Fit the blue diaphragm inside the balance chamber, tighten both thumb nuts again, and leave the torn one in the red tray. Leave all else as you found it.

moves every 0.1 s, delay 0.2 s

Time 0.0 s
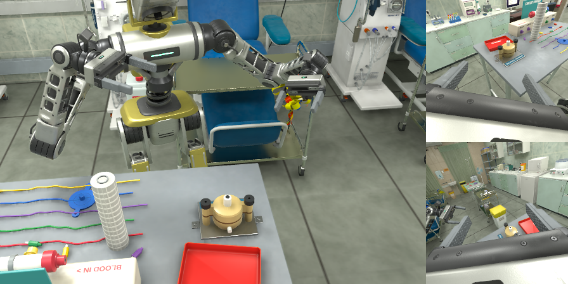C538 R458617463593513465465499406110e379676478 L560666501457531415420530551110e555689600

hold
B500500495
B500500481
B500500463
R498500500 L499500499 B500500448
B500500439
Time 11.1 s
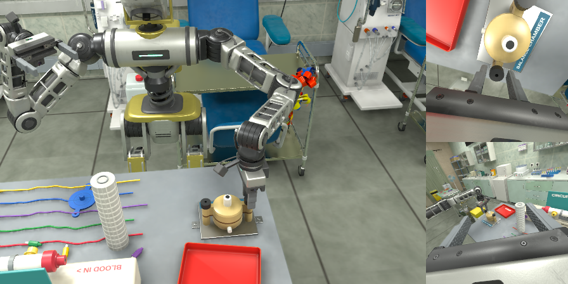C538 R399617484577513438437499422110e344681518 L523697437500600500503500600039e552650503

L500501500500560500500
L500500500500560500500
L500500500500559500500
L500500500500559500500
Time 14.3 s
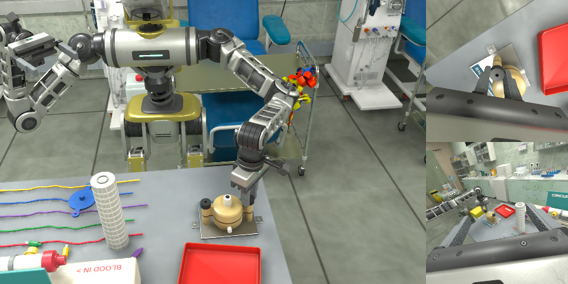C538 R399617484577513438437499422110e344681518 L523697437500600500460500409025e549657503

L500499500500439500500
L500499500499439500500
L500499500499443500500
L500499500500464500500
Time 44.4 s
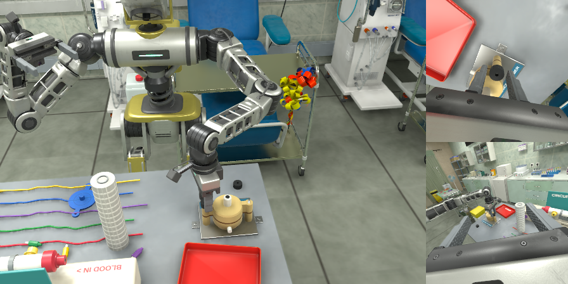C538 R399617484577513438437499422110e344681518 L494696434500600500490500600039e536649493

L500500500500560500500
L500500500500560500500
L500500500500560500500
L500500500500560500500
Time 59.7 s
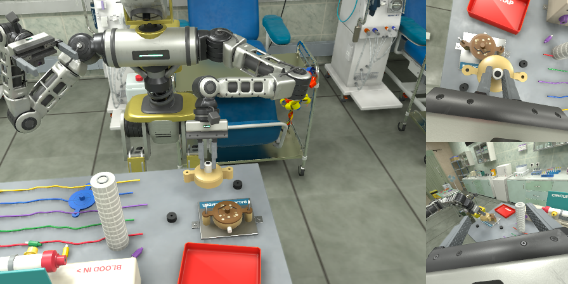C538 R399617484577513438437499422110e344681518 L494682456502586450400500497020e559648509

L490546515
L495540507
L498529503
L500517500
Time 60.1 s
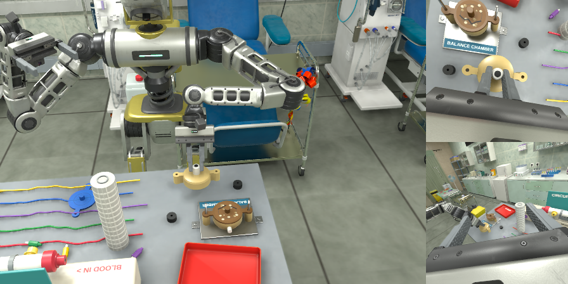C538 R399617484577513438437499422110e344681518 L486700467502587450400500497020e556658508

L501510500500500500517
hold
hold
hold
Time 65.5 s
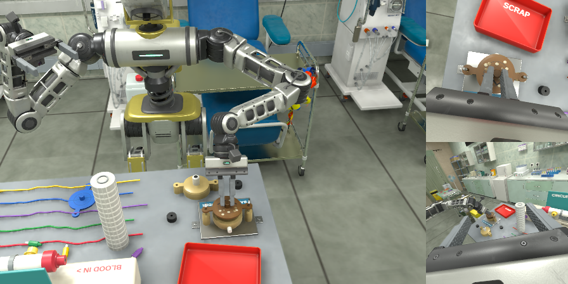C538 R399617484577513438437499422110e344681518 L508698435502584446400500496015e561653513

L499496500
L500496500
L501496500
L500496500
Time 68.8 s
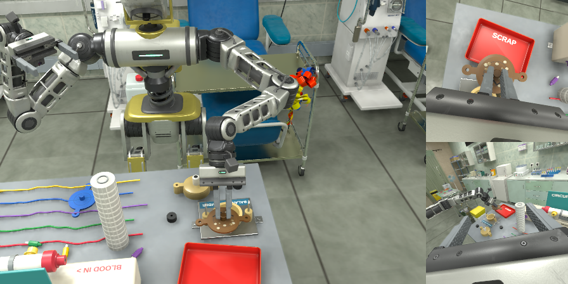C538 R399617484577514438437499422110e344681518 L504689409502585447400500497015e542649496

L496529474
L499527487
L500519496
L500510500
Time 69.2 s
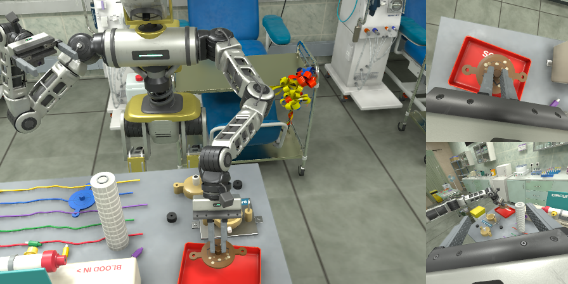C538 R399617484577514438437499422110e344681518 L502697394502585447400500496015e529651490

hold
hold
hold
L502505500
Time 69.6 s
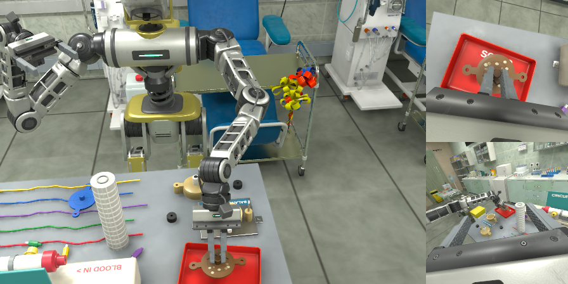C538 R399617484577513438437499422110e344681518 L502702393502584446400500497015e527653490

L505510500
L505515501
L504516501
L502516501
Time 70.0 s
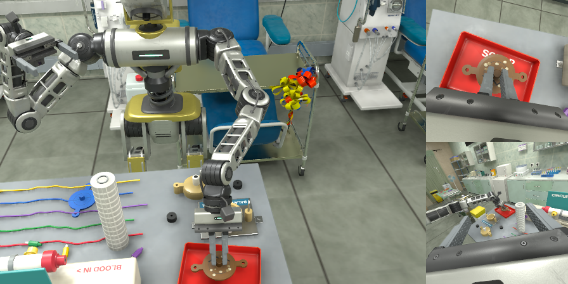C538 R399617484577513438437499422110e344681518 L503706393502584446400500496015e528655490

L500514500
L500510500
L500507500500500500522
hold
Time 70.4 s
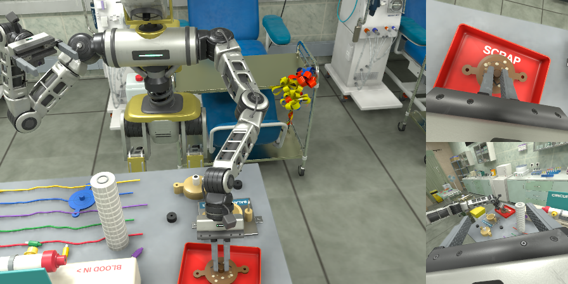C538 R399617484577513438437499422110e344681518 L504712393502584446400500497015e527658491

hold
hold
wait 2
L500490500
L500480500
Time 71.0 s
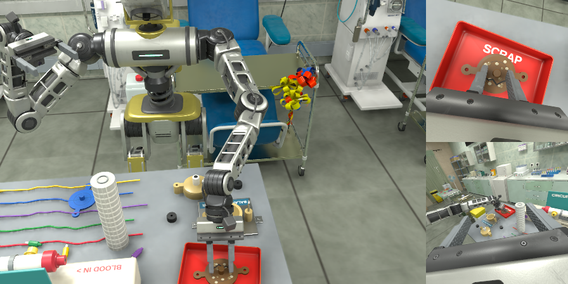C538 R399617484577513438437499422110e344681518 L504713393502584446400500497037e526658491

L498474502500501500500
L495475507501502500500
L485482520502507499500
L476491533504513498500
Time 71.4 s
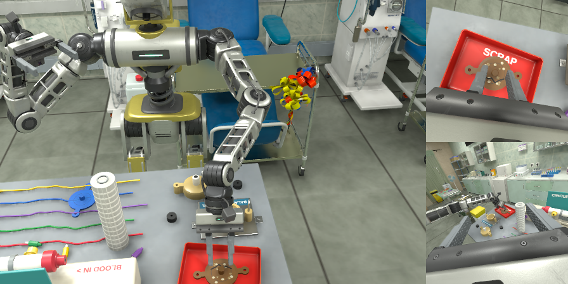C538 R399617484577513438437499422110e344681518 L503703395501584446400500498037e530654491

L466497544506518498500
L460498550506521498500
L456500552506523498500
L454502551506523498500e506498503
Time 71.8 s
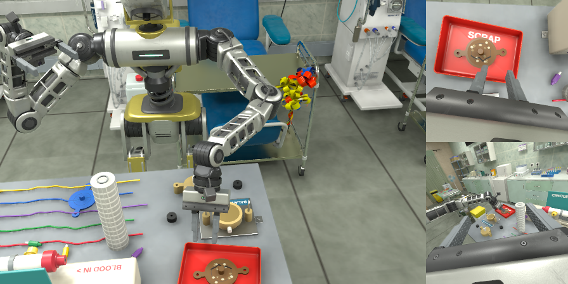C538 R399617484577513438437499422110e344681518 L492700409493587452402502518037e537654494

L451502548505524499500
L448501545504524500500
L445501542503524501500
L443501539503524501500
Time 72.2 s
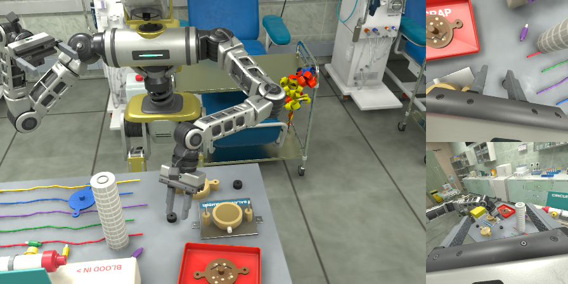C538 R399617484577513438437499422110e344681518 L469700432479591464416502554037e539654495

L441501534502523502500
L439500530501523503500
L437500525500523503500
L436500522499523504500
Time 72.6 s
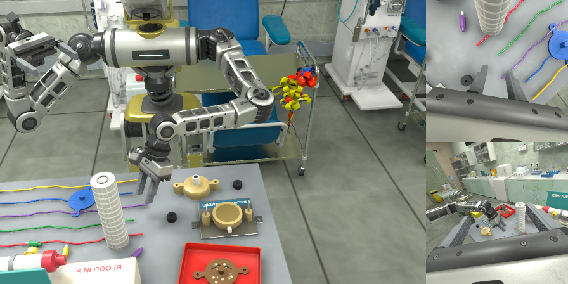C538 R399617484577513438437499422110e344681518 L447700446468591474436499577037e532655492

L435500519498523505500
L436501517497523506500
L442503514497520506500
L451505511497517505500
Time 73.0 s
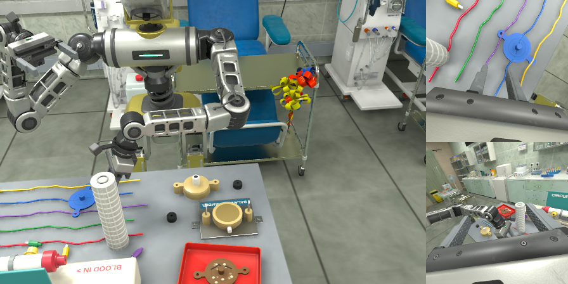C538 R399617484577514438437499422110e344681518 L419700455455588486466498594037e514657488

L468508506497511503500
L485509503499505502500
L496506500
hold
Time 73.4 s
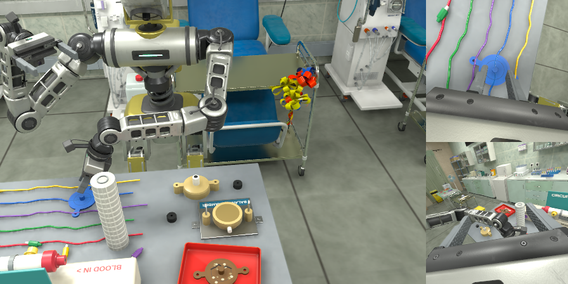C538 R398617484577513438437499422110e344681518 L401704459448585494487500599037e497660488

hold
L500500500
L500501500
L499506499
L497512498
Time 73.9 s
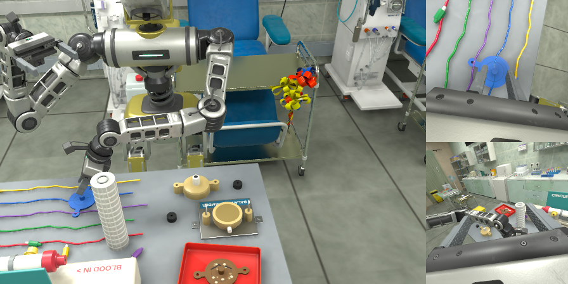C538 R399617484577513438437499422110e344681518 L401704459448585494487500599037e497661489

L496517498499500500500
L497517499
L499514500
L500510500
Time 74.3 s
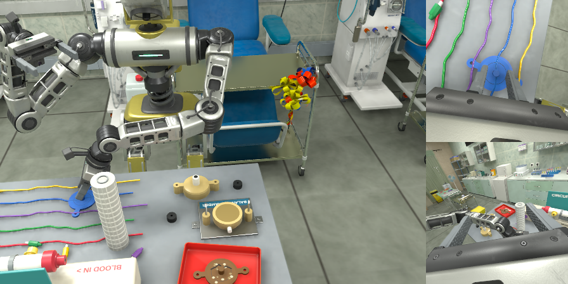C538 R399617484577513438437499422110e344681518 L400711459448585493487500599037e495663490

L500505500
hold
L500500500
L500500500500500500463
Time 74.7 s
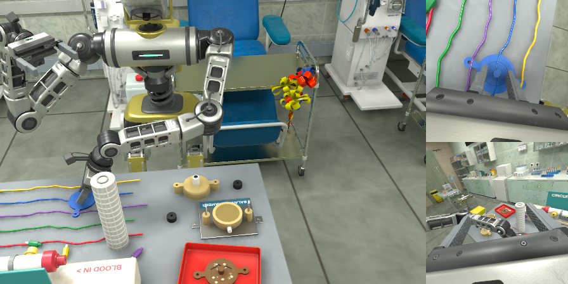C538 R399617484577513438437499422110e344681518 L400713459448585493487501599037e495665490

hold
hold
hold
hold
hold
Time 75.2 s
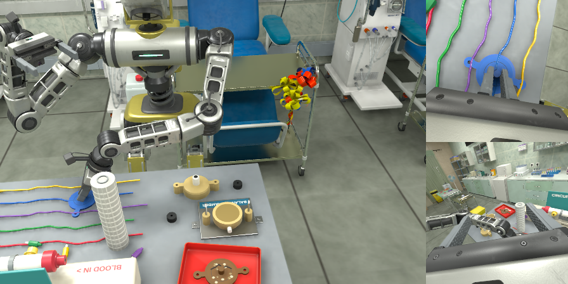C538 R399617484577513438437499422110e344681518 L400713459448585493487501599015e495665490

L506499501
L513499503500499500500
L523499504500495500500
L530500505500492500500
L534501506501491500500
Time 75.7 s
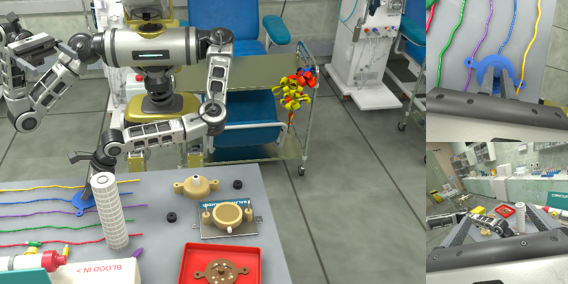C538 R399617484577513438437499422110e344681518 L405713460448585491484501599015e501665490

L534501506501491500500
L534500506500490500500
L534500506500490500500
L534500506500490500500
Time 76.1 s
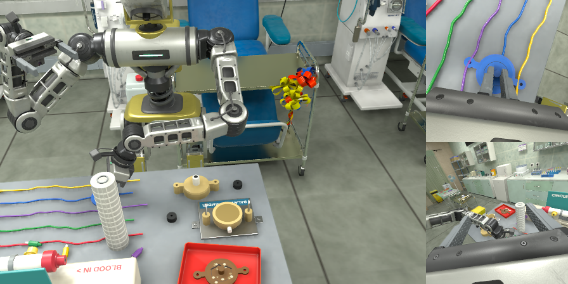C538 R399617484577513438437499422110e344681518 L419713462449585484470500596015e517666491

L534500506500491499500
L534500506500491499500
L534500506501490500500
L535501506501490500500
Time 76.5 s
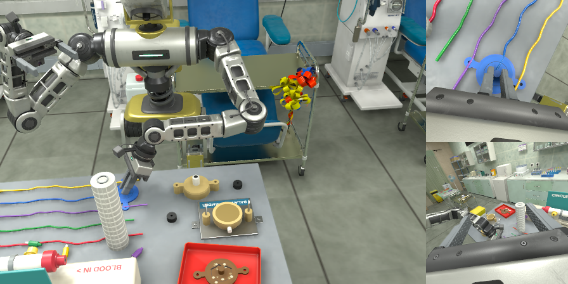C538 R399617484577513438437499422110e344681518 L432713464452585477459501591015e527667494

L532499506500491500500
L520491504500494500500
L508480501501496499500
L508465496502492498500
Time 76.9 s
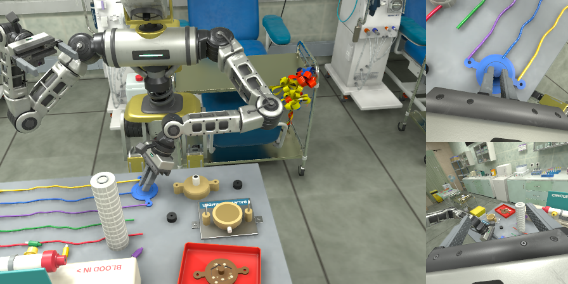C538 R399617484577513438437499422110e344681518 L447711467455585471446500584015e541666501

L516454491504485497500e502473491
L531455483505476496500e507471494
L544464477505470496500e512475500
L554477472504468497500e517482507
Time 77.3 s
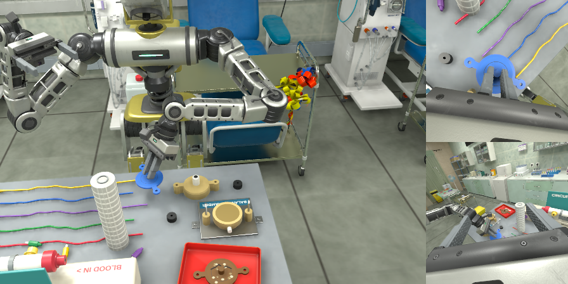C538 R399617484577513438437499422110e344681518 L454694463466588467429499570015e543657498

L559487469502467497500
L561496468500467497500
L561499468498467498500
L561501468496467499500
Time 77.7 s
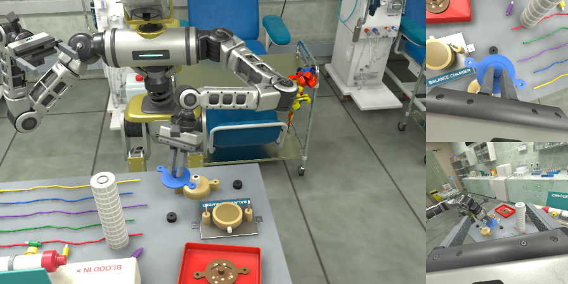C538 R399617484577513438437499422110e344681518 L479688451488590459404500529015e551651502

L559502470494468499500
L550503475493472499500
L537504481494477500500
L521506489496486500500
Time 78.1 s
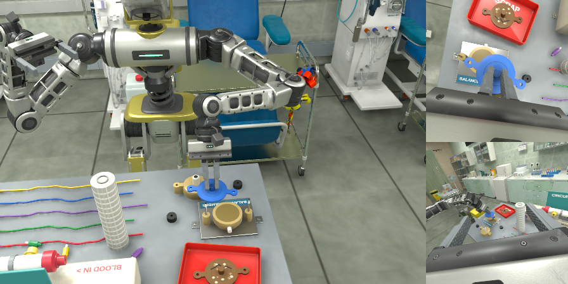C538 R399617484577513438437499422110e344681518 L503688438510587451402501483015e556651507

L508507496498494500500
hold
L500502500
hold
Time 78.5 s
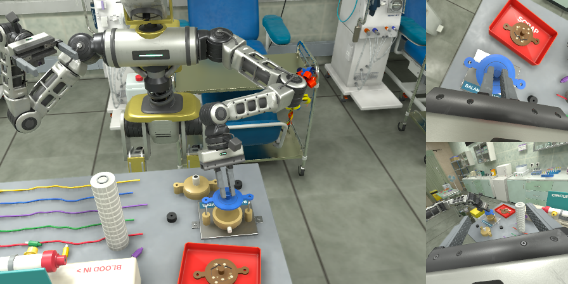C538 R399617484577513438437499422110e344681518 L509691435516585450405500469015e556652507

hold
L499501500
L498502499
L498503499
L499504500
L500505500
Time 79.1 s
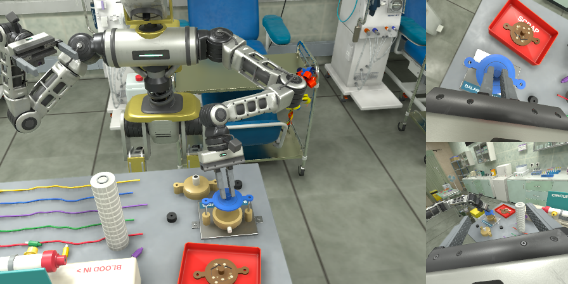C538 R399617484577513438437499422110e344681518 L509691435516585450405500470015e556653507

L500505500
L500505500
L500505500
L500504500
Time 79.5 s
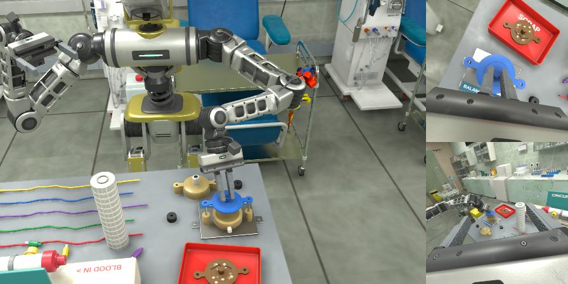C538 R399617484577513438437499422110e344681518 L509693435516585450405500470015e556654508

hold
hold
hold
L499502500
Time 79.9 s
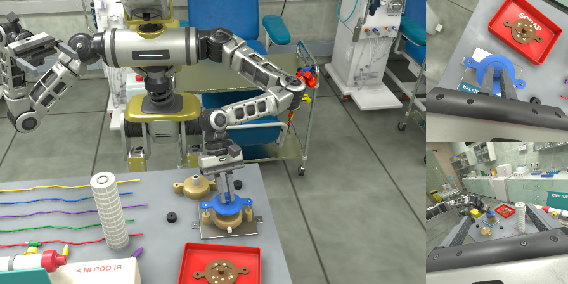C538 R399617484577513438437499422110e344681518 L509695435516585450405500470015e556654508

L499505500
L500507500
L501507500
L500507500
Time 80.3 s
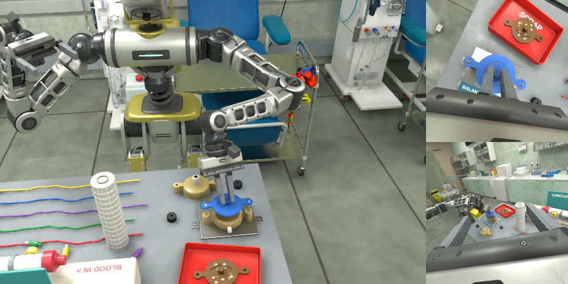C538 R399617484577513438437499422110e344681518 L509696435516585450405500470015e556655508

L499507500
L500507500
L501507500
L500507500
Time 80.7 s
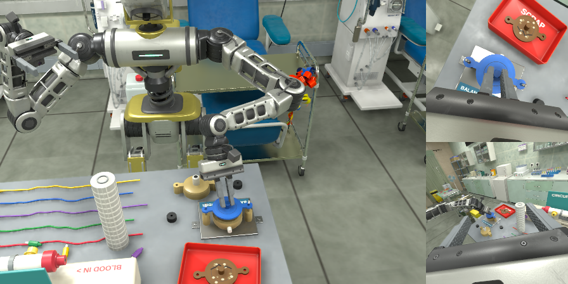C538 R399617484577513438437499422110e344681518 L509699435516585450405500470015e556656508

L499507500
L499506500
L500505500
L500503500
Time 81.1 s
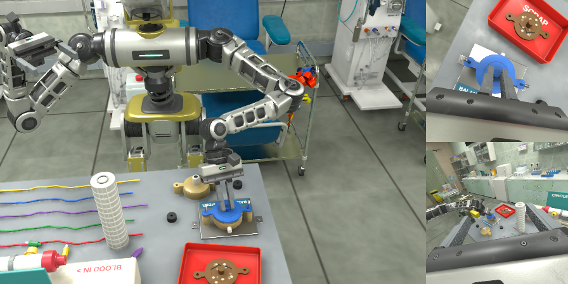C538 R399617484577513438437499422110e344681518 L509702435516585450405500470015e556657508

hold
hold
L500501501500500500523
hold
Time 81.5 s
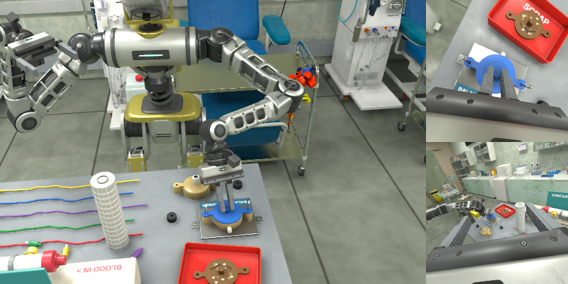C538 R399617484577513438437499422110e344681518 L509703435516585450405500470015e556658508

L501500500
hold
hold
hold
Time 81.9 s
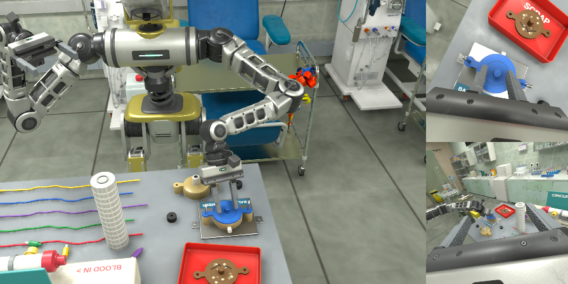C538 R399617484577513438437499422110e344681518 L509703435516585450405500470038e556658509

L500492500e501492498
L500483500e502489498
L499475500
L497473503500501500500
L491479512500503500500
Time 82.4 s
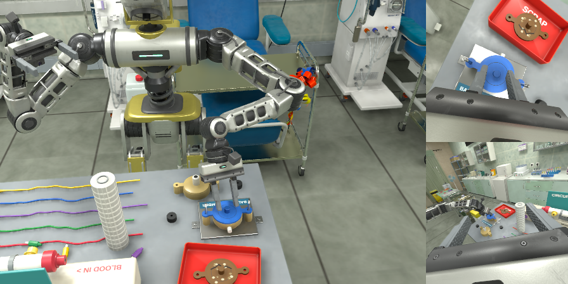C538 R399617484577513438437499422110e344681518 L509699435516585450405500470038e556654508

L484488523501505500500
L476494535502508500500
L470497543502511500500
L467502547502513500500
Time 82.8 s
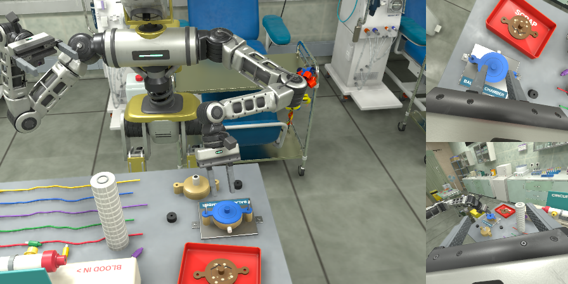C538 R399617484577513438437499422110e344681518 L504691442513585449403500475038e557652508

L467506546502513501500
L472511539502511501500
L479515529501509500500
L488516516501505500500
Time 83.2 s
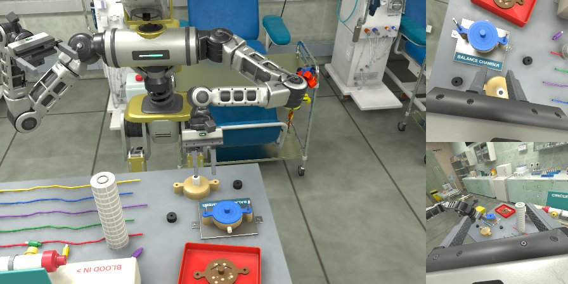C538 R399617484577513438437499422110e344681518 L490692461503586450400500493038e557655509

L495513506
L499508501500501500500
hold
hold
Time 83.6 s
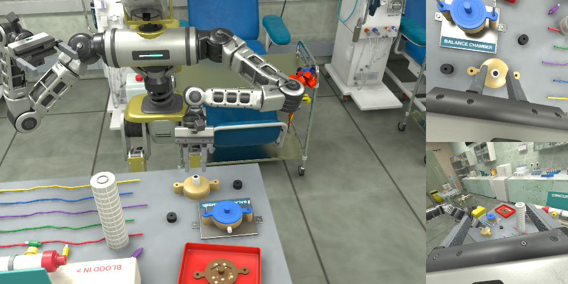C538 R399617484577513438437499422110e344681518 L486698468500587451400500500038e556658509

L500500500
L500501500
L500506500e500499500
L500512500
L501516499
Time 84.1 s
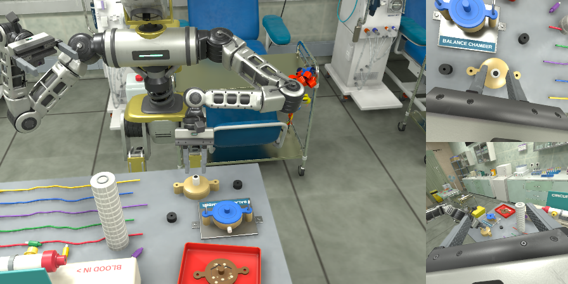C538 R399617484577513438437499422110e344681518 L486699467500587450400500500038e556658509

L500518499
L500515500501500500500
L500510500
hold
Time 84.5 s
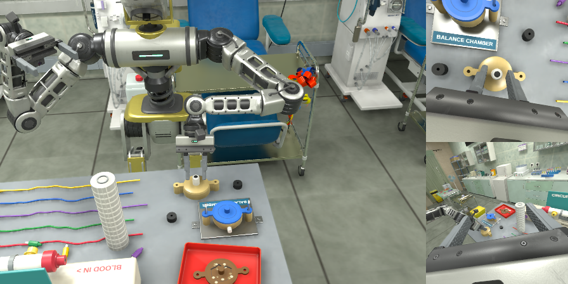C538 R399617484577513438437499422110e344681518 L486706467500587451400500500038e556661510

hold
L500500501
L500500501500500500462
hold
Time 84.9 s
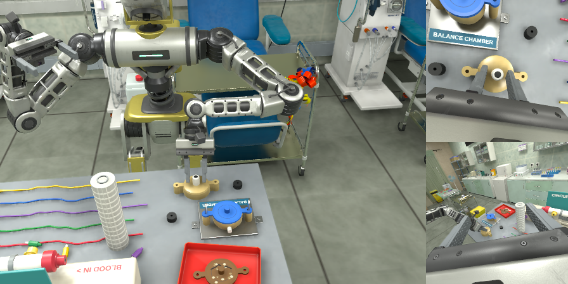C538 R399617484577513438437499422110e344681518 L486707467500587451400500500038e556661510

hold
hold
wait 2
L500492500
L500481499
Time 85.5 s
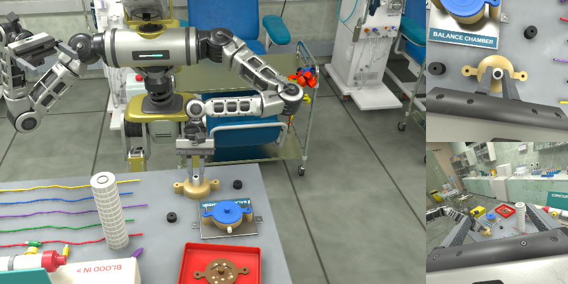C538 R399617484577513438437499422110e344681518 L486707467500587451400500500020e556661510

L501466496
L504456494
L511454485
L518460475
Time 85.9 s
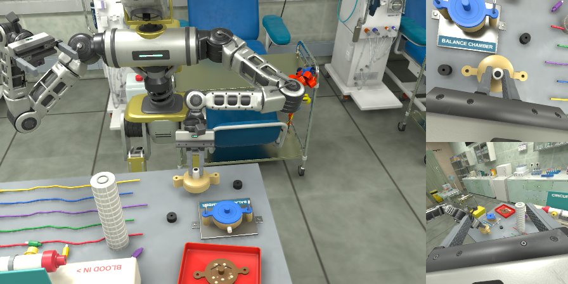C538 R399617484577513438437499422110e344681518 L486697466500587451400500500020e556658509

L525472464e510482506
L530484456e509488507
L533494453e508494507
L532500455
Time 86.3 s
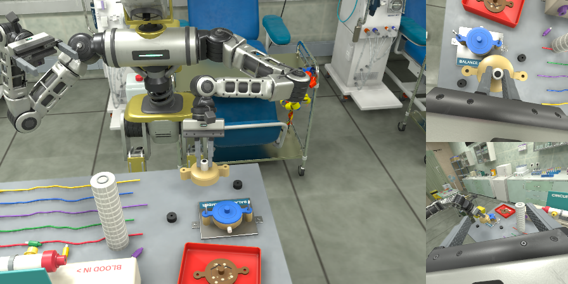C538 R399617484577513438437499422110e344681518 L497682452500587451400500500020e560648510

L526504464499500500500
L518506474
L510507486
L503507495
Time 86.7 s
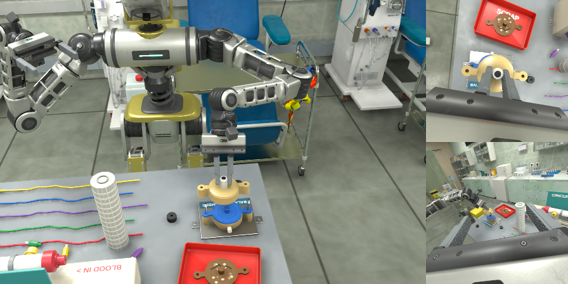C538 R399617484577513438437499422110e344681518 L508683436499587451400500500020e560648511

hold
hold
L500500500
hold
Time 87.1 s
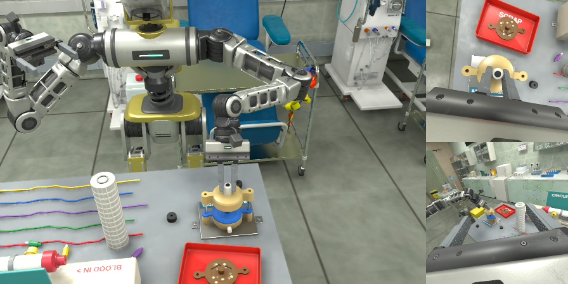C538 R399617484577513438437499422110e344681518 L509685435500587451400500500020e560649511

hold
L500501501
L500503501
L500505500
L500506500
L500507500
L500507500
